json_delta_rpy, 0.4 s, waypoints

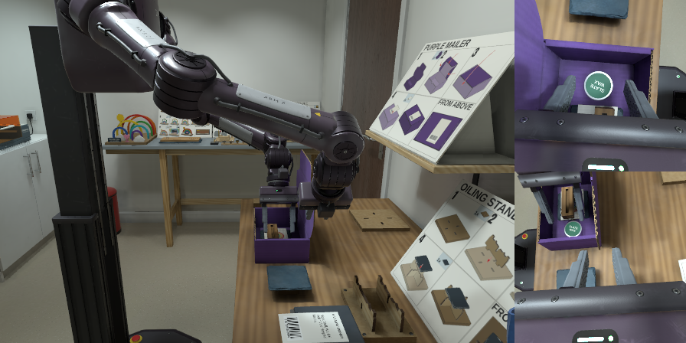R 552 -217 183, 1 67 -74, 100 -1 0, 32. L 472 -80 80, -1 -50 -87, -100 2 0, 66. Base. Camera 382 -997 524, 3 96 -28, 100 -3 0

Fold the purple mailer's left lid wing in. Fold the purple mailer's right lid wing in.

{"right": {"position": {"x": -0.4, "y": 0.1, "z": 0.3}, "rotation": {"roll": 0.2, "pitch": 0.5, "yaw": -0.1}}, "left": {"position": {"x": -3.3, "y": 74.7, "z": 70.5}, "rotation": {"roll": -0.1, "pitch": 0.2, "yaw": 0.0}, "grip": 0.41}, "base": {"forward": 0.3, "left": 0.0, "turn_left": 0.0}}
